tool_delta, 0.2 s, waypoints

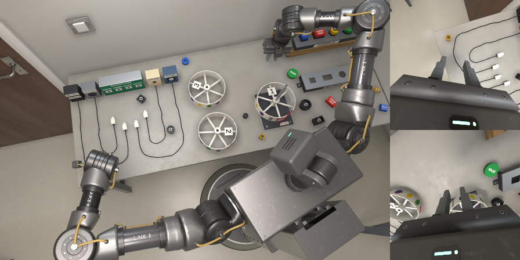R 340 1117 666, 0 100 0, 100 0 3, 24. L -387 1096 170, -43 89 14, 31 0 95, 41. Base. Camera 1269, 0 96 28, 100 0 0

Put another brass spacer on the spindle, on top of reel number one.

R500500500 L505492521486506524500 B500500500
